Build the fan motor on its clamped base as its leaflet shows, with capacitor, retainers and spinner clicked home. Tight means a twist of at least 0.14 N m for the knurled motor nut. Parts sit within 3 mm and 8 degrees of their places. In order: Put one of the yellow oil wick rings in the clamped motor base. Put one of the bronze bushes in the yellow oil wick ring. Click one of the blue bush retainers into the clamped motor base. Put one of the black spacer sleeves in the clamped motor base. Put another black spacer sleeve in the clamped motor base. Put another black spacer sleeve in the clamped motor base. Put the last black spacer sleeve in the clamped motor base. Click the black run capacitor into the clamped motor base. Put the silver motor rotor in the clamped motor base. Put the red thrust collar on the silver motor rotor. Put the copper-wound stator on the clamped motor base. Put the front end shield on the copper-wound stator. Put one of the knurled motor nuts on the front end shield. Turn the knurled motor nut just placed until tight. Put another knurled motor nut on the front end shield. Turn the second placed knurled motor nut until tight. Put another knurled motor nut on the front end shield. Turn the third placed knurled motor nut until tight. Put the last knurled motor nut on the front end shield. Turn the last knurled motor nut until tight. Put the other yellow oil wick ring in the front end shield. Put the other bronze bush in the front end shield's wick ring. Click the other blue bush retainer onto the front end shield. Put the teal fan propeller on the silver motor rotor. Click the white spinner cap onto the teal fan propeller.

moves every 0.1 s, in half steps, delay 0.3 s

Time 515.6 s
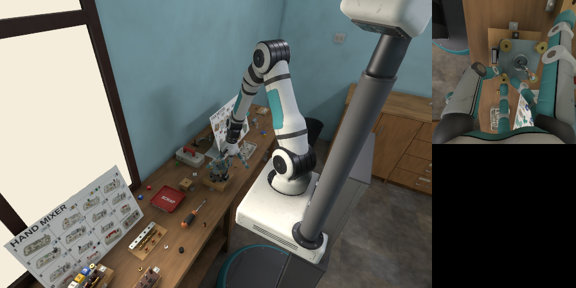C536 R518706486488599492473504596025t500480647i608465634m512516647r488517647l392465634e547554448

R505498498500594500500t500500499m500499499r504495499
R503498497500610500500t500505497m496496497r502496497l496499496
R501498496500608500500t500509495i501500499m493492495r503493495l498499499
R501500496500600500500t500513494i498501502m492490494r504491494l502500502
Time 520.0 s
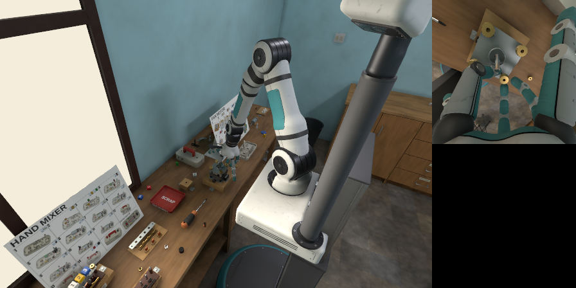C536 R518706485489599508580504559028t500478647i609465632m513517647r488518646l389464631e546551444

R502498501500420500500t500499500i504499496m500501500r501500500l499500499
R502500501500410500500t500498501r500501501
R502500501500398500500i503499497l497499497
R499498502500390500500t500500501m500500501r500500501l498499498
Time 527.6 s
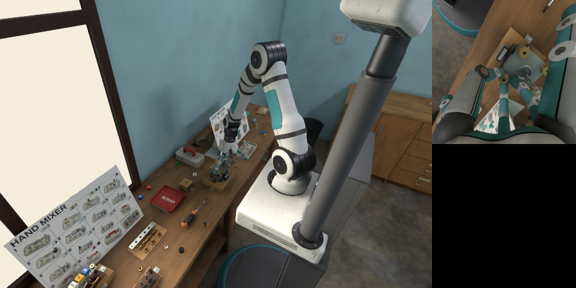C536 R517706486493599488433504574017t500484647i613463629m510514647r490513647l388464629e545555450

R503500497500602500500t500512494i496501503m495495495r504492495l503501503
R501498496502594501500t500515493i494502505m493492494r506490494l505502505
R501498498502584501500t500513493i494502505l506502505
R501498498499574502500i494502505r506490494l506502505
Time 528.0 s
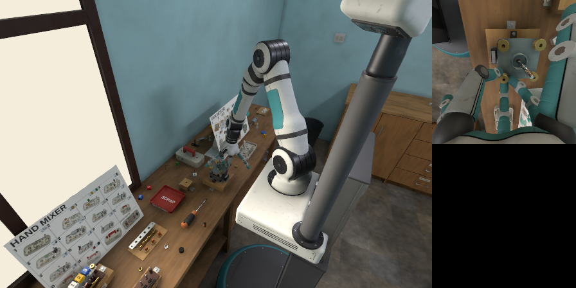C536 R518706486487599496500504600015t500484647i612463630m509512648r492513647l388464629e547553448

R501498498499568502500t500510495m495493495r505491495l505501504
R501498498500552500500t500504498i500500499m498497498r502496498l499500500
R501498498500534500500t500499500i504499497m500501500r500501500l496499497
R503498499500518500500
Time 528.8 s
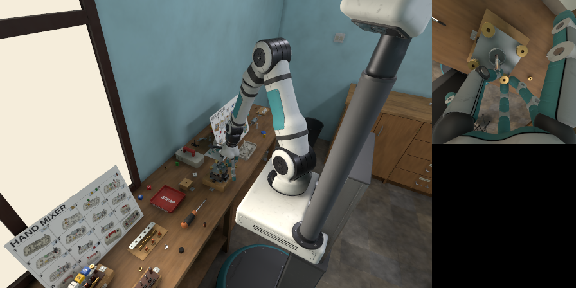C536 R518706485489599508581504558017t500484647i607465634m510513647r491514648l393466634e546551444

Rt500493500i503499498m503504500l498499498
Rt500496500i504499497r497503500
R503498499500498500500t500501500i504499496m500500501r500499500l492497493
R503498499500480500500t500504499i501499499m499498499r502497499l492497493
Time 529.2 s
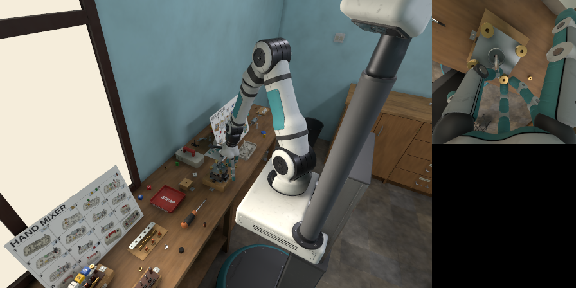C536 R518706485489599508581504558021t500482646i608465633m511515646r490516647l395466636e546551444

R502500501500454500500t500507497i498500501m496495497r504494497l495498496
R502500501500440500500t500500501i503499497m500499500r500499500l497499497
R502498501500434500500t500498501i502499498m501501501r499501501
R502498501500422500500
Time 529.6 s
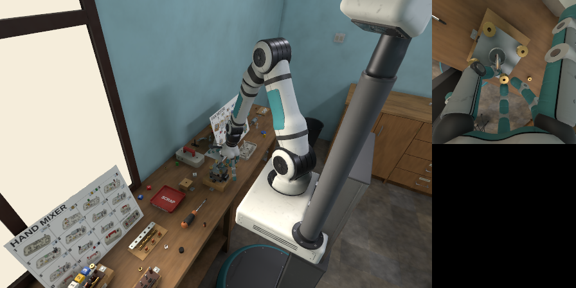C536 R518706485488599508577504563026t500480646i611464631m512517647r488517646l390465632e546551444

R502500501500412500500
R502500501500402500500
R499498502500392500500
R499498502500386500500t500504500m498497500r502497500
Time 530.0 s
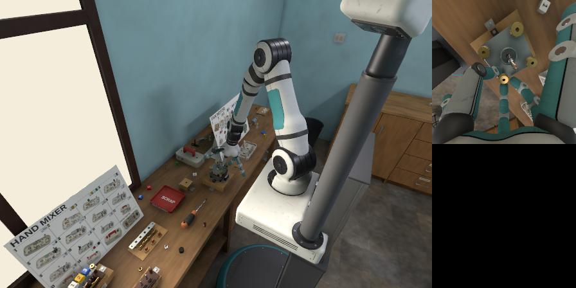C536 R518706485486599501535504594024t500480646i613463629m512516646r488516646l388464630e547552446

R499498502500384500500t500505500m497496500r503496500
R500498500500442500500t500505500m497496500
R503500499500530500500t500505500m497496500r503496500
R503500497500586500500t500499500m497496500r503496500
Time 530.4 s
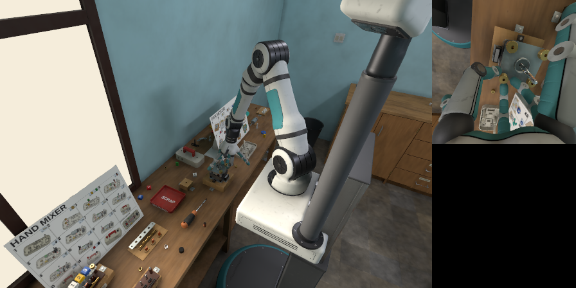C536 R518706485490599491456504590023t500481646i613463629m512516647r488516647l388464629e546554449

R503498497500608500500t500502499m499499499r501499499
R503498497500610500500t500507497i499501501m497496497r502496497l502500501
R503500497500602500500t500511494i496502504m495494495r503492495l506502505
R501498496499592502500t500512494i494502505m494493495r504489494l506502505
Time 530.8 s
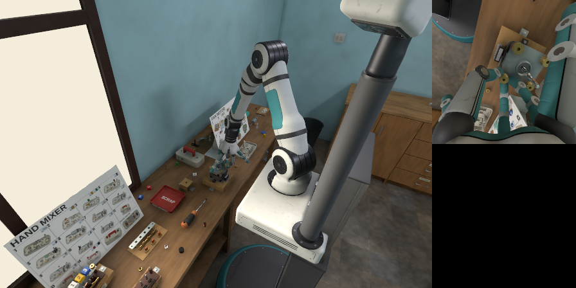C536 R518706486490599491460504592016t500484648i613463629m509512648r491513648l388464629e546554449

R501498496501582503500t500511494i494502505l506502505
R501498496500574500500i494502505l506502505
R501498496500566500500t500508495i496501503m496494496r503491495
R501498498500550500500t500503498i499500500m498498498r501496498l500500499
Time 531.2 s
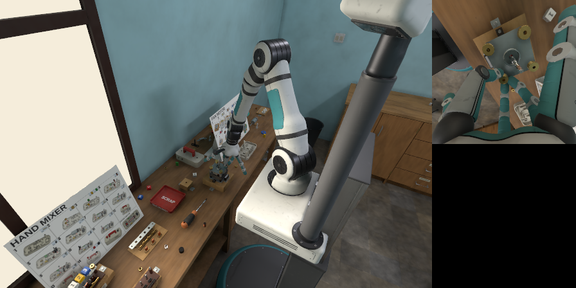C536 R517706485486599501537505593013t500486646i609465632m508511646r492513647l392465633e547552446

R501498498500528500500t500499500i503499497m500501500r499500500l496499497
R503498499500490500500i504499497
R503498499500454500500t500499500m500501500r499500500
R502498501500440500500t500499500m500501500r499501500
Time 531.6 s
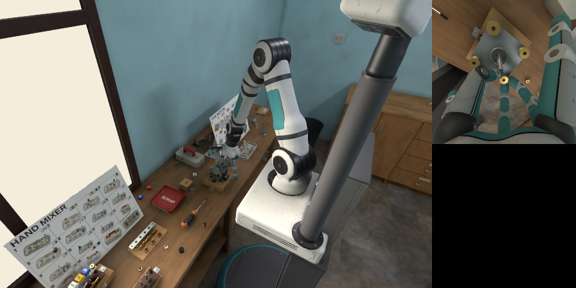C536 R518706485488599508577504564014t500485646i603466637m509511646r492514647l397467637e546551444

R502498501500432500500t500498500m502502500r499502500
R502498501500420500500t500496500m503503500r498503500
R501500503500410500500
R501500503500400500500t500498500i502499499l499499499
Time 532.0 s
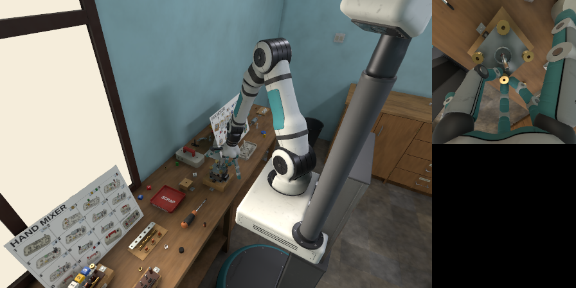C536 R518706485487599505559504581018t500483647i607465634m509514647r491515647l393465634e547552445

R499498502500390500500t500502500i505498495m499499500r500497500l495498495
R500498500500386500500t500506500m497496500r502494500
R500500500500390500500l496499496
R500498500500458500500t500506500m497495500r504495500
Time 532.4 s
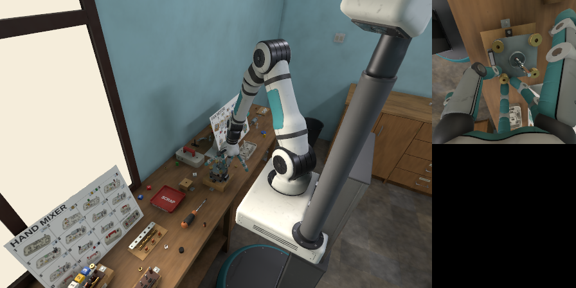C536 R518706486487599495494504600025t500480647i608465633m512516647r489517647l393465634e547553448

R503498499500544500500t500501499m497495499r501499499
R503498499500594500500m497495500
R503500497500610500500t500506497m497498498r503495497
R503500497500608500500t500510496i502500498m494496496r505492496l501500502
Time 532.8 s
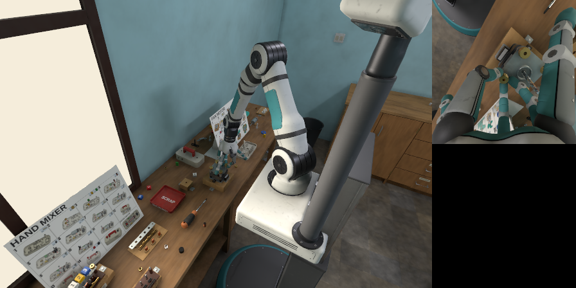C536 R517706486493599488435504576016t500484648i608465633m509513647r490513648l388464629e545555449

R503498497499600502500t500514493i499501501m492493493r507489494l504501504
R503498497499590502500i496501503l506502505
R501498498500580500500i496501503l506502505
R501498498500572500500i496501503l506502505
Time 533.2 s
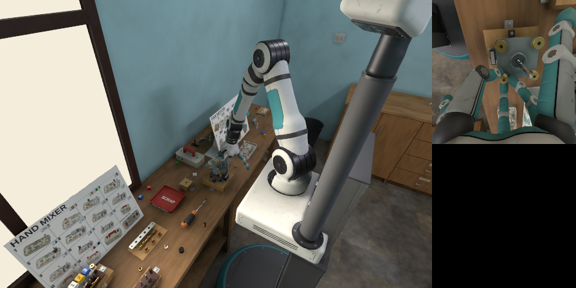C536 R518706485487599497506504600014t500485647i608465634m509511647r491512647l387464629e547553447

R501498498500564500500t500508496i500500501m494495496r505493496l503501503
R501498498500548500500t500502499i503499498m498498499r502498499l499500499
R503498499500522500500t500499500m501500500r500500499l497499497
R503498499500482500500m501500500r500500499
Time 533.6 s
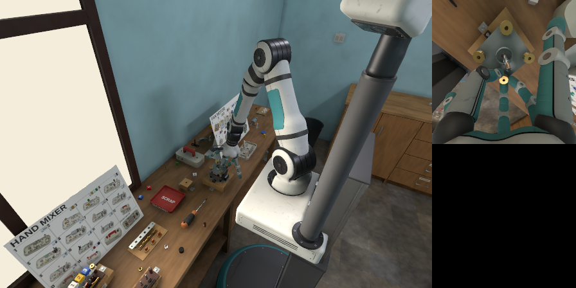C536 R518706485487599505564505577013t500486647i600467640m509511647r491512647l394466635e547552445

R502498501500450500500t500499500m500501500r499500500
R502498501500438500500r499501500
R502500501500430500500t500497500m502503500r498503500
R502500501500418500500t500495499i504499497m503504499r498505499l498499499
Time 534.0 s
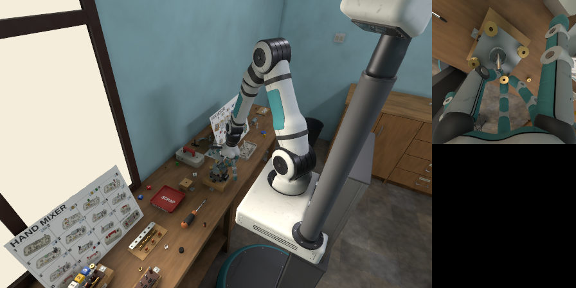C536 R518706485488599507575504567016t500484647i603466638m510512647r490513647l393465634e546551444

R501498503500408500500t500496499i506498495m502504499r498503499l497499498
R501498503499398502500r499502500l497499497
R499498502500388500500t500503500i507498494m498498500r501498500l497499497
R500500500500384500500t500505500m497496500r503496500
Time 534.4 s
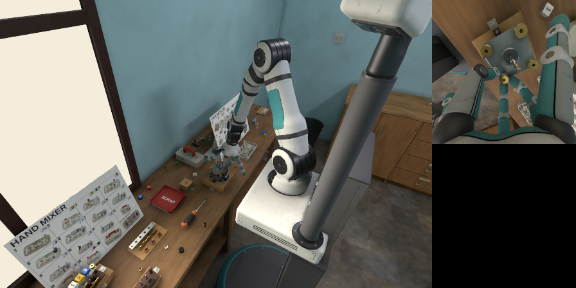C536 R518706485486599500529504596022t500481647i604466637m511514647r488515647l391465632e547552446

R500500500500400500500t500505500
R500498500500476500500t500505500m497496500r503496500
R503498499500558500500t500505500m497496500r503496500
R503498497500598500500t500500499m497496500r503496500
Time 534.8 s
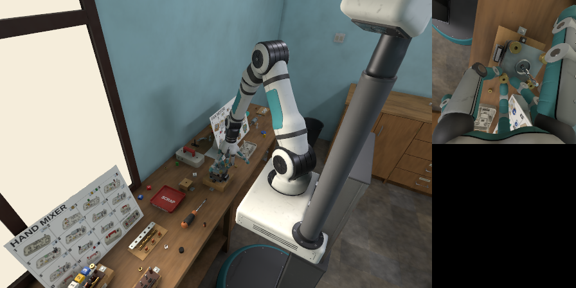C536 R518706485491599489448504585021t500482647i611464631m511515647r489516647l388463629e546554449

R503498497500610500500t500503498m498498498r501498498
R503500497500606500500t500508496i499500501m495495496r503495496l503501503
R503500497500600500500t500513494i496501504m494493494r505492494l506502505
R501498496500590500500t500513494i493502506m493492494r505491495l506502505
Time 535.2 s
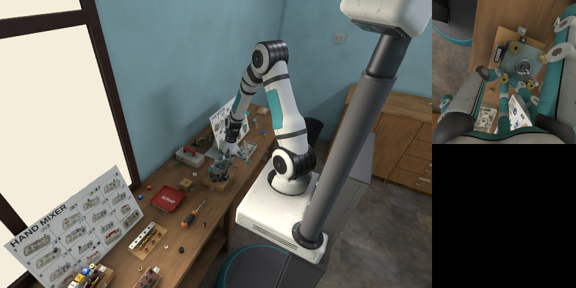C536 R518706486489599492468504595015t500484648i612464630m509512648r491513648l387463629e546554449

R501498498502578501500i493502506l506502505
R501498498502570501500t500511494i494502505m493491494l506502505
R501498498500560500500t500506497i498501502m496495497r504495497l503501502
R503498499499544502500t500501499i502499498m499499499r501499499l498499498
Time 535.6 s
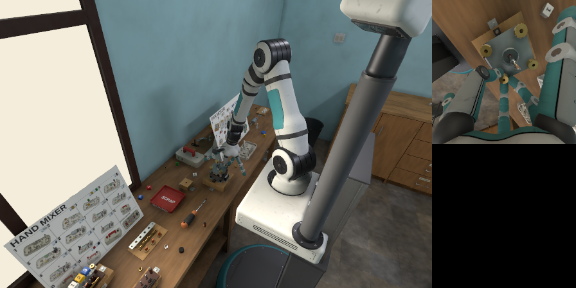C536 R518706485486599502544504590013t500486647i609465633m509512647r491512647l392465633e547552446

R503498499499516502500t500499500i504499497m501500500r500501500
R503498499500474500500m501500500l496499497
R502498501500446500500t500500499m500501500r499501500
R502500501500436500500t500499500m500501500
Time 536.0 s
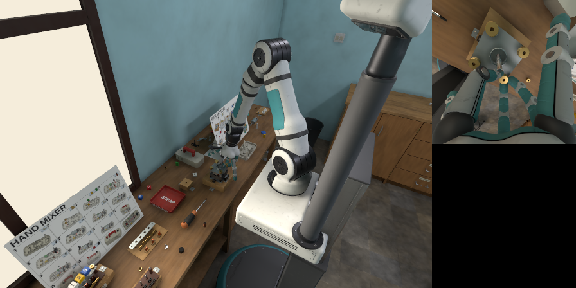C536 R518706485488599508578504562015t500485647i604466637m509512647r491513647l396466636e546551444

R502500501500426500500t500496499m502503499r497503499
R501498503500416500500t500495499i503499497m502503499r497504499l498499498
R501498503500406500500t500497500i504498496r498503500l497499497
R502500501500396500500r499501500l496499497
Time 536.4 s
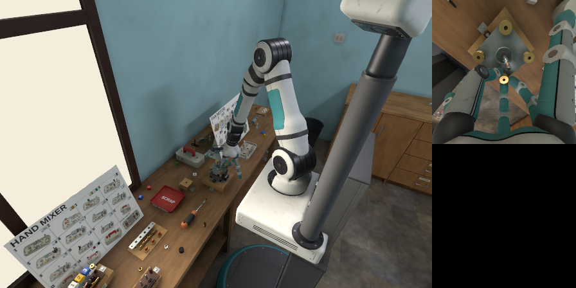C536 R518706485486599504554504584018t500484647i607465634m510513647r490514647l392465633e547552445

R499498502500388500500t500502500i505498495m499498500r501498500l496499497
R499498502500384500500t500505500m497497500r503496500
R500500500500412500500t500505500m497496500
R501500498500494500500t500505500m497496500r503496500
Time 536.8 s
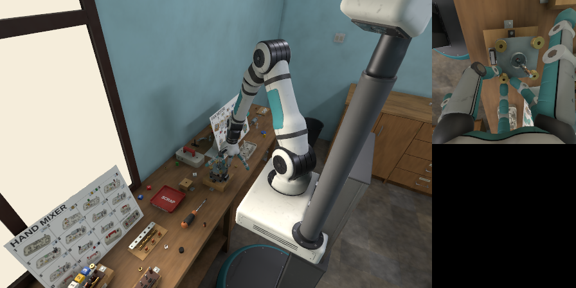C536 R518706485487599494486504599025t500479647i608465633m512516646r487517646l389464631e547553448

R503498499500568500500t500501500m497496500r503496500
R503498497500602500500t500500499m500499500r503496500
R503498497500610500500t500504498m498498498r501499499
R503498497500606500500t500508497i502500498m496496497r502496497l502500502
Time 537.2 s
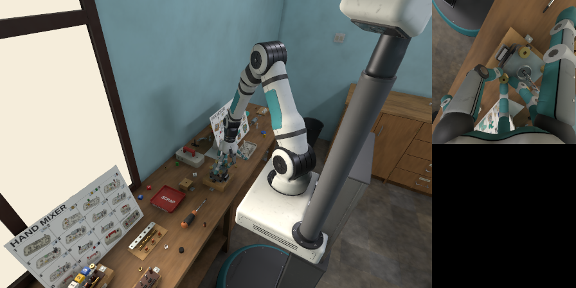C536 R517706486492599488438504579017t500484647i609464632m509513647r490513647l387463629e545555450

R504500495500598500500t500512495i499501501m495493496r503491495l505501505
R501498496502586501500t500512494i496502504m494492495r504489494l507502506
R501498498502576501500i495502504l507502506
R501498498500570500500i495501504r504489494l506502505
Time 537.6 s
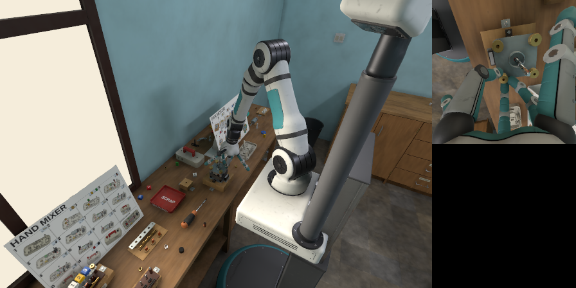C536 R518706486486599497514505599015t500485647i609464633m509511647r492514647l387463629e547553447

R501498498499558502500t500505497i499500501m497496497r502495497l501500501
R501498498499540502500t500501500i503499498m501500500r501500500l497499497
R501498498500522500500t500499500r500501500
Rm500501500
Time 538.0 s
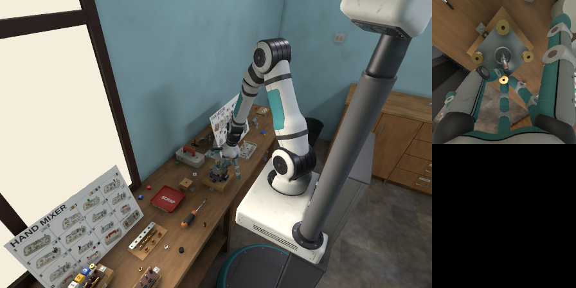C536 R518706485488599506568504573013t500486647i603467637m508511647r492513647l395465636e546551445

Rt500499500m500501500r499500500l496499497
Rt500499500r499500500l496499497
Rt500495499i501500499m503504499r496503499
Rt500494500i504499497m503505500r495504499l496499496
